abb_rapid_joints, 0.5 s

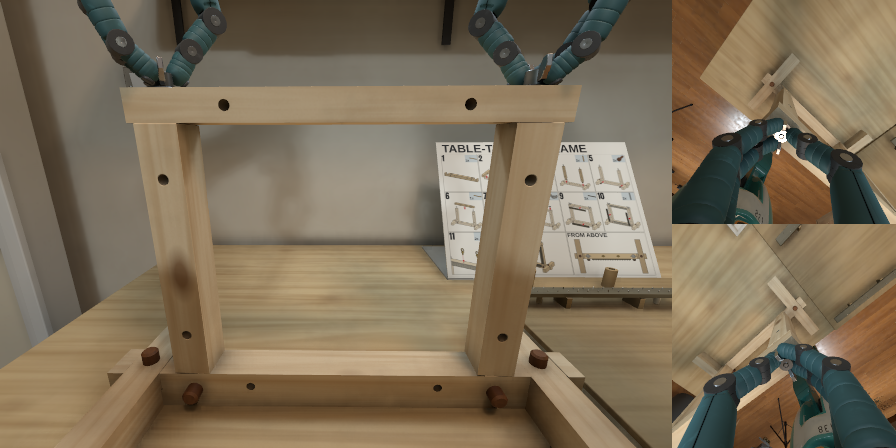R joints 151 55 -130 94 139 -73 171, 464 -162 323, -1 0 -100, -64 -77 1, 2, tips 0 -11 144, 12 1 144, -12 14 147. L joints 115 59 -74 93 111 -100 -168, 468 141 326, 0 1 -100, 64 -77 -1, 3, tips 0 11 145, 12 -8 146, -12 -12 147. Torso joints 467. Base. Head 0 15. Camera 201 -1 265, 96 0 -27, 0 -100 0
T_ROB_R: MoveAbsJ [150.7,55.5,-130.0,94.4,139.2,-72.9,171.1], vmax, fine, tool0;
T_ROB_R: g_MoveTo 1.6;
T_ROB_R: Set_thumb [0.0,-11.2,144.4];
T_ROB_R: Set_index [11.5,1.0,144.0];
T_ROB_R: Set_middle [-11.5,14.0,146.9];
T_ROB_L: MoveAbsJ [115.2,58.8,-74.2,93.2,110.9,-99.6,-168.4], vmax, fine, tool0;
T_ROB_L: g_MoveTo 3.2;
T_ROB_L: Set_thumb [0.0,10.5,144.9];
T_ROB_L: Set_index [11.5,-7.6,146.5];
T_ROB_L: Set_middle [-11.5,-12.0,146.7];
Set_torso [467.3];
Set_base [0.0,0.0,0.0];
Set_head [0.0,15.4];

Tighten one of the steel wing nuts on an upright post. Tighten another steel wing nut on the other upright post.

T_ROB_R: MoveAbsJ [155.3,52.0,-137.5,94.2,145.0,-69.5,172.2], vmax, fine, tool0;
T_ROB_R: g_MoveTo 0.0;
T_ROB_R: Set_thumb [0.0,5.8,136.4];
T_ROB_R: Set_index [11.5,-7.1,139.9];
T_ROB_R: Set_middle [-11.5,-5.8,138.6];
T_ROB_L: MoveAbsJ [114.9,58.8,-73.9,93.5,110.7,-99.5,-171.2], vmax, fine, tool0;
T_ROB_L: g_MoveTo 0.0;
T_ROB_L: Set_thumb [0.0,-9.0,134.7];
T_ROB_L: Set_index [11.5,7.6,139.1];
T_ROB_L: Set_middle [-11.5,5.1,138.7];
Set_base [0.0,-0.1,0.0];
Set_head [-0.1,15.4];
